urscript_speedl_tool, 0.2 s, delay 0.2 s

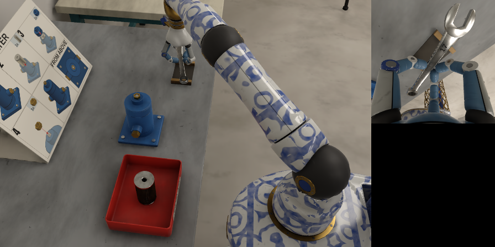R -10 804 963, 9 100 1, 99 -9 11, 13, tips 0 -22 133, 11 8 131, -6 6 132. Base. Camera 861, 0 76 65, 100 0 0

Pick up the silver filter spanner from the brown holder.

speedl(in_tool([-0.023, -0.041, -0.149, 0.01, 0.00, -1.69]), a=5)
rq_move(255)
set_thumb([0.000, 0.000, 0.000])
set_index([0.000, 0.000, 0.000])
set_middle([0.000, 0.000, 0.000])
set_base([0.000, 0.000, 0.00])
